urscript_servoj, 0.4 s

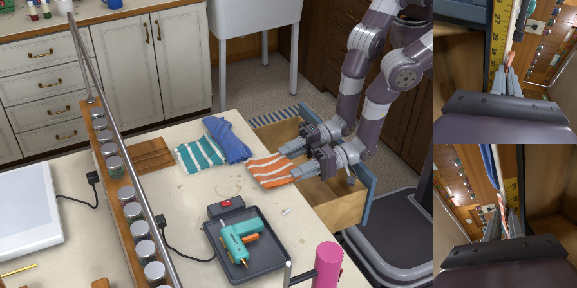R joints -24 76 47 52 19 -78 -91, 580 -39 809, 99 9 -14, -14 -1 -99, 20. L joints -22 78 43 54 21 -77 -92, 590 55 807, 99 -3 -14, 14 0 99, 7. Torso joints 762. Base. Camera 1129 924 1780, -25 -72 -64, -93 36 -4
servoj([-0.4120, 1.3274, 0.8207, 0.9094, 0.3264, -1.3545, -1.5942]) # right
rq_move(201) # right
servoj([-0.3920, 1.3627, 0.7438, 0.9472, 0.3674, -1.3474, -1.6007]) # left
rq_move(235) # left
set_torso([0.762])
set_base([0.000, 0.000, 0.0000])

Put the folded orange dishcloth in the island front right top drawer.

servoj([-0.4097, 1.3365, 0.8128, 0.8998, 0.3246, -1.3506, -1.5985]) # right
rq_move(233) # left
set_base([0.000, 0.000, -0.0001])
